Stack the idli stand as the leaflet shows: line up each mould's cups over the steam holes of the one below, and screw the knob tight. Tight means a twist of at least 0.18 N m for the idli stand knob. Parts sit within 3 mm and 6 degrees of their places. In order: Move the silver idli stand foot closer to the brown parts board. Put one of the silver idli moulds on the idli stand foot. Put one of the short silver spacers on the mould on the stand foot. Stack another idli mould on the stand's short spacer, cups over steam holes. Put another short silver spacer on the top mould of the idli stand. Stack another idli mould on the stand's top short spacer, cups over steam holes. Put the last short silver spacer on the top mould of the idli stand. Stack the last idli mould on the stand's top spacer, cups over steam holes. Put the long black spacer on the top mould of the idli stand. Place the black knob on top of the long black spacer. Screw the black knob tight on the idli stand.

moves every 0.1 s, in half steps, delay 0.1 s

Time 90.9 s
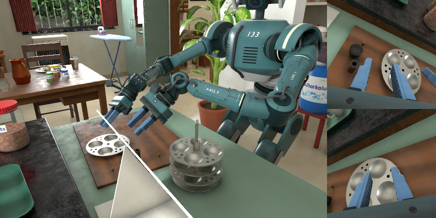C523 R442599453441559445450526583035e502566553 L472589424425560472447472580035e583569414

R486514507 L434558503500504502500
R492512502 L454542500
R498506500 L476524499
hold
hold
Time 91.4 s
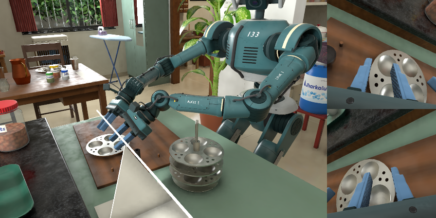C523 R439603454441559445450526583035e502567553 L456602426423559474450471582035e573570425

hold
hold
hold
hold
L498502500
hold
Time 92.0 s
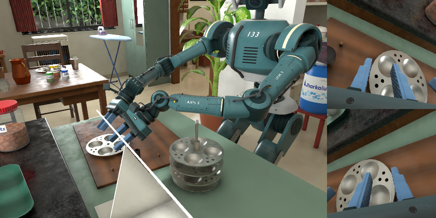C523 R439603454441559446450526583035e502567553 L456602426423559474450471581035e573570425

hold
hold
R500516498 L500514500500502502500
R500532498 L498528500
R502536498 L498534500
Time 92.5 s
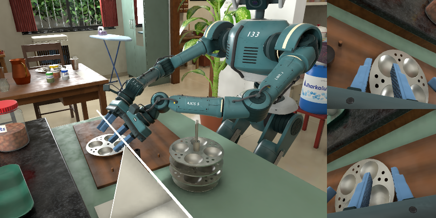C523 R439605454441559446450526583035e502567553 L456604426423558475451470582035e573570426

R502526498 L498524504
R504516498 L498514504
R504506494 L496506504
R504500492 L496502508
R506498490 L494498510
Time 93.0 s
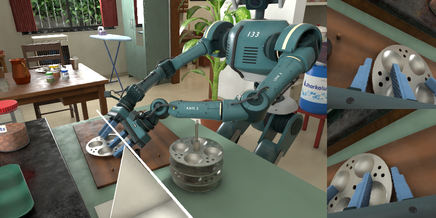C523 R439610453441559445450526583035e504569551 L455609427423558475451470582035e572572428

R506500490 L494500510
R507500486 L493498514
R509498486 L493498514
L492498512502502502500
L494498512
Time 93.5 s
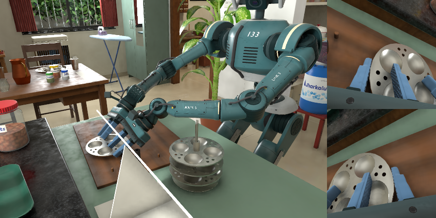C523 R439610453440560447451525584037e504569549 L455609428424559474450471582036e571572429

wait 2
R512494488 L494494512
R512492488 L494492512
R512484488 L494484512
R512476488 L494476512
R510464488 L494464512
